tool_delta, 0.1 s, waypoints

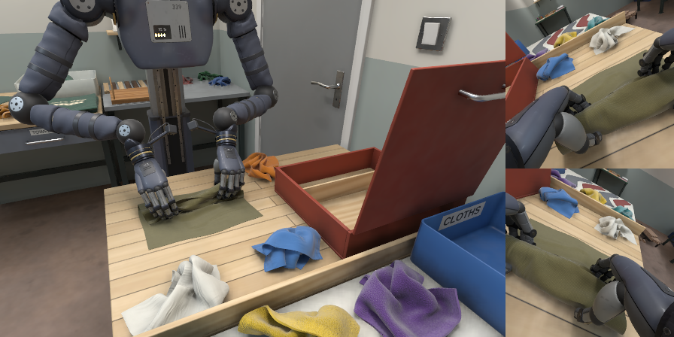R -224 484 712, 24 97 7, 41 -4 -91, 65, tips 15 8 125, 21 86 126, 4 90 126, -12 90 121, -27 84 109. L -93 482 772, -21 97 -14, -41 4 91, 26, tips 15 -22 124, 21 -63 124, 4 -63 125, -13 -62 122, -28 -61 109. Base. Camera 1304, 0 46 89, 100 -1 0

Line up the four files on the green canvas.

R500501501504500501484t499506500i500496500m500497500r500499500l500500500 L499500503496500499486t502477494i499508498m500505498r501504499l500499500 B500500501
